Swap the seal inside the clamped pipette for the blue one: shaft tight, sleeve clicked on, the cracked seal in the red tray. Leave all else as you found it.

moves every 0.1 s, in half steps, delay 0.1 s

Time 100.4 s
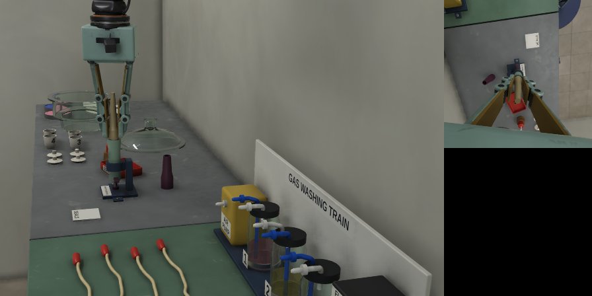C516 R436586600501600500400501506023e410400545

R500500500500582500500
R500500500500580500500
R500500500501580501500
R500500500500582500500
R500500500500582500500
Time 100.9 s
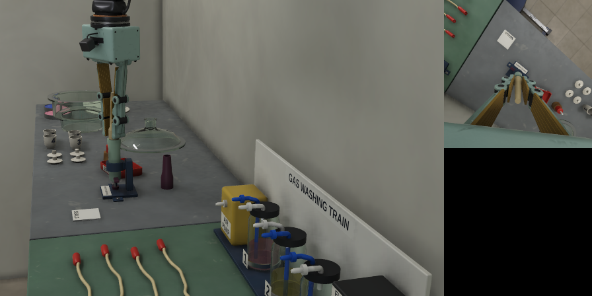C516 R436586600500600500433500574023e410400545

R500500500501582501500
R500500500500582500500
R500500500500582500500
R500500500501582501500
R500500500500582500500
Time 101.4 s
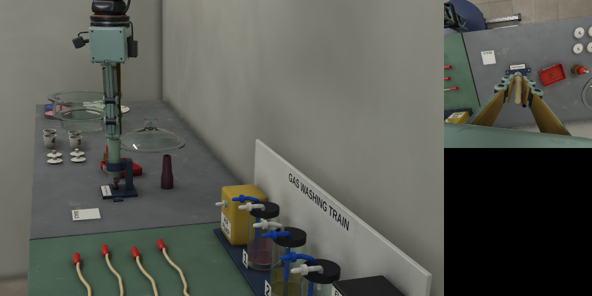C516 R436586600500600500505500600023e410401545

R500500500500576500500
R500500500500570500500
R500500500500562500500
R500500500500554500500
R500500500500548500500
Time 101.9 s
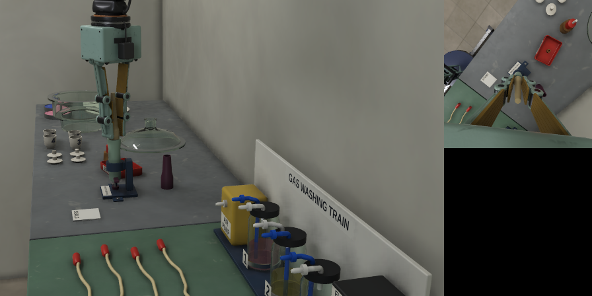C516 R436586600500600500567500574023e410401545

R500500500500546500500
R499500501500544500500
R500500500500540500500
R500500500500536500500
R500500500500532500500
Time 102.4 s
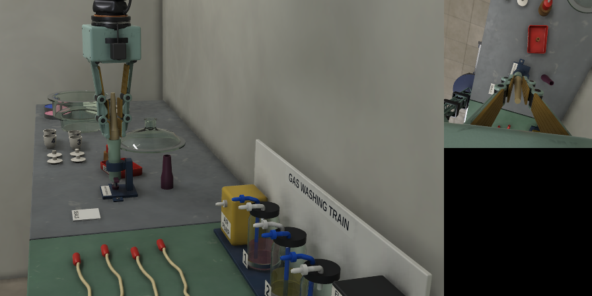C516 R436586600500600500591500542024e411401545

R500500500500522500500
hold
hold
R500500500500510500500
R500500500500520500500
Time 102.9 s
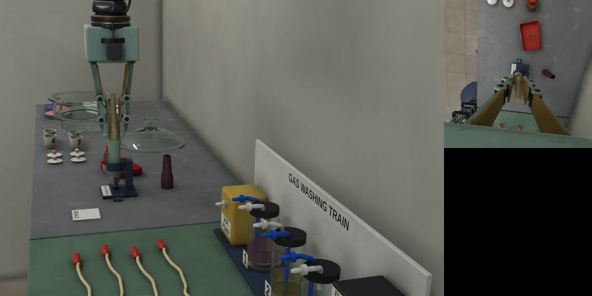C516 R436586600500600500596500527023e411401545

R500500500500524500500
R500500500500524500500
R501500499500516500500
R500500497
hold
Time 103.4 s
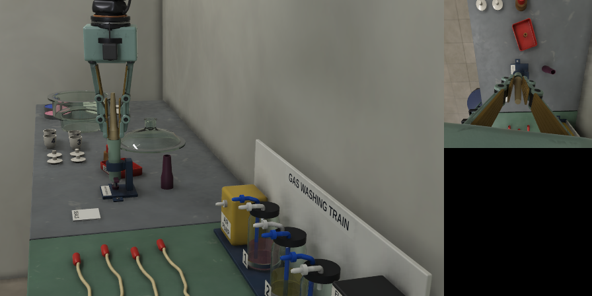C516 R436586600500600500599500511024e411401545

hold
R500500497500502500521
hold
hold
hold
hold
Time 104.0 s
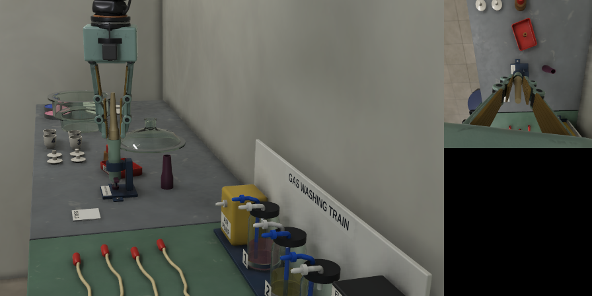C516 R436586600500600500599500510043e411400545

hold
hold
hold
R500488500
R500470500
R500442500
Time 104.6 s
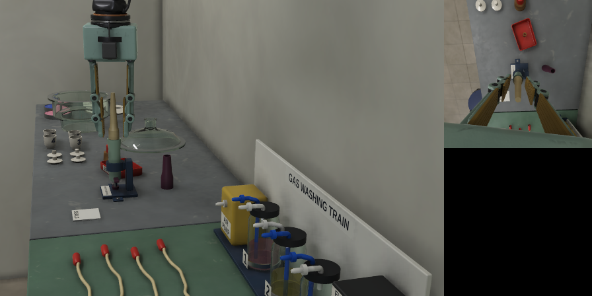C516 R436585600500600500599500510045e410400545

R500420500
R500404500501500501500
R503400503504500501500
R512404511511500502500
R521418519517500502500
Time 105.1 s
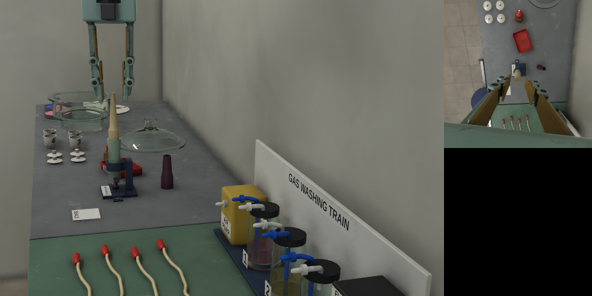C516 R437561601500600504599500510045e405387531

R535454527521500503500
R545490534521498503511
R549518532523498505500
R543532524524500503500
R537538513523500502500
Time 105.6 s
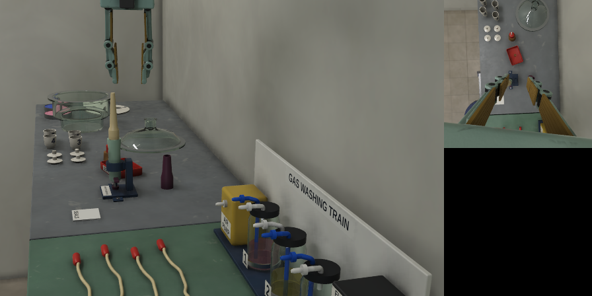C516 R448556608496597524599501511056e411384523

R531536507520500502500
R526532502518500501500
R523532499517500499500
R520532496516500501500
R520528496514500502500
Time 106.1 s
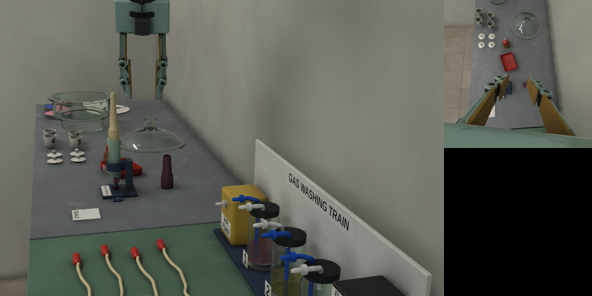C516 R454564609495592538599501511056e419388523

R518528495513500501500
R517530497514500499500
R518532495516500501500
R519536491517498502500
R524540489520498502500
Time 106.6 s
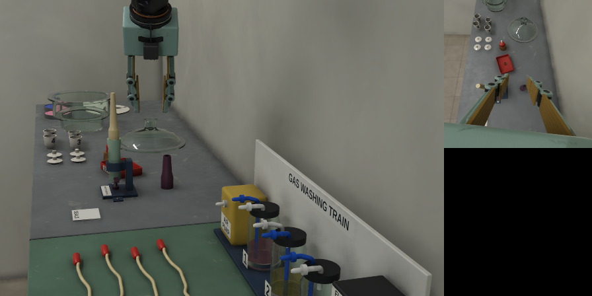C516 R459573608494587550599501512056e429393525

R524548486521500503500
R529560483524500503500
R530570479527500503500
R530574476528500502500
R525572479523500502500
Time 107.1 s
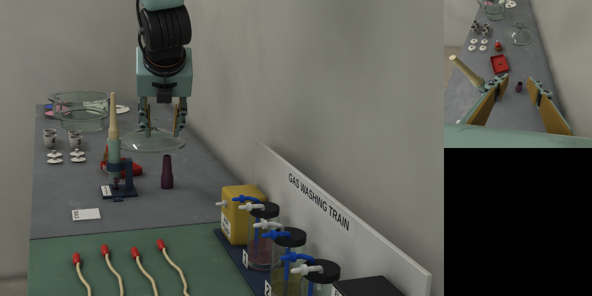C516 R466588603491574566599500512056e449408527

R515558487516500501500
R505538494510500501500
R500516497
hold
hold
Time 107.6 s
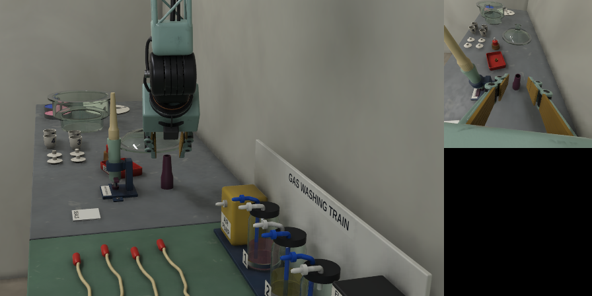C516 R469599601491566574599500513056e465426528

hold
R499510504
R499522510
R498540520
R495554526
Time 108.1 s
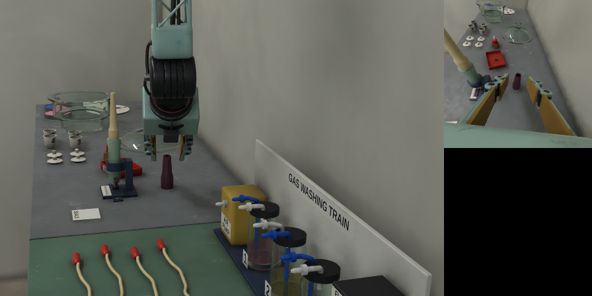C516 R469602602490567574599500513056e466428530

R495562528
R497562530
R498550523
R498536517
R496524510
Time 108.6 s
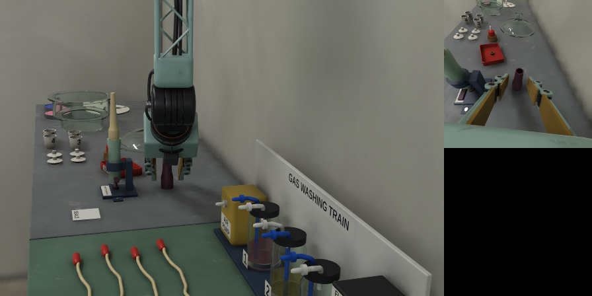C516 R468617610490567574599500513056e468442539

R498516509
R500508503
R500502500
hold
hold
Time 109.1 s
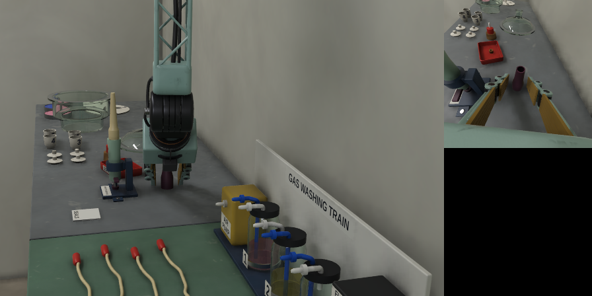C516 R467620611491567574599500513056e469446542

R500500500500500500460
R500498500500498500460
R500500500500498500460
R500500500500500500460
R501500501500502500460
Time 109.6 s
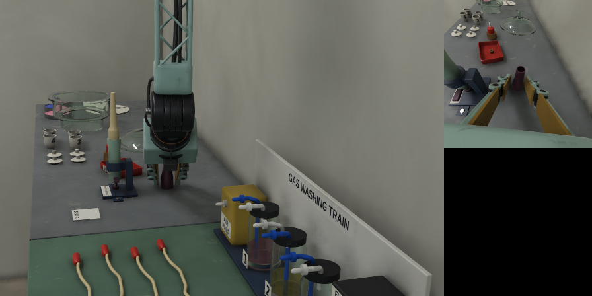C516 R467620611490567574599500513036e469446542

R500500500500500500469
R500500500
hold
hold
R500486500
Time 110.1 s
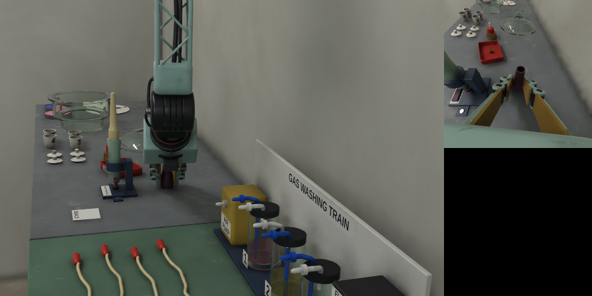C516 R467620611490567574599500513030e469446542

R500470500
R499444499500498500500
R499424499499496501500
R496406499499492501500
R494398497500490500500
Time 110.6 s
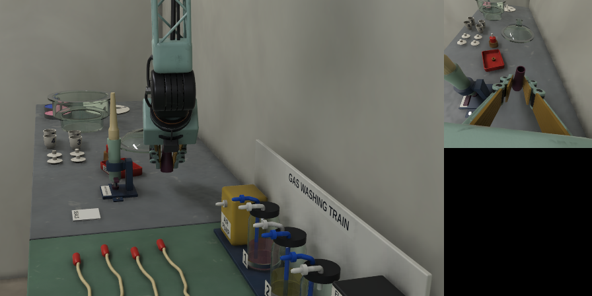C516 R467607611489567574599500514030e465436538

R491394498500488500500
R487396496500488500500
R483398495500488503500
R476398491500488503500
R466402487501488501500
